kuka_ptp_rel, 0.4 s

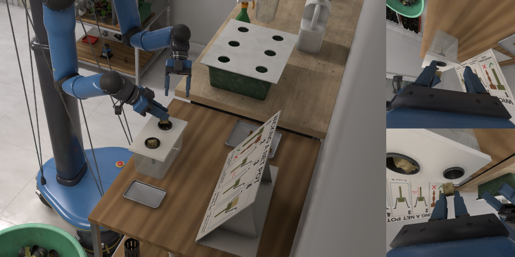R joints 29 -10 135 -141 90 135, 460 -264 196, 70 33 -63, -46 89 -5, 20. L joints -29 10 113 30 -89 -37, 461 -120 183, 19 -68 -71, 96 27 0, 66. Torso joints 744. Base. Camera 863 -1458 1249, -18 73 -66, 95 29 6

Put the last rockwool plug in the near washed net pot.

R: PTP_REL {A1 -2.09, A2 0.81, A3 -0.69, A4 -0.30, A5 2.04, A6 1.44}
R: GRIP(17.7)
L: PTP_REL {A1 0.01, A2 -0.03, A3 0.06, A4 0.01, A5 -0.01, A6 0.00}
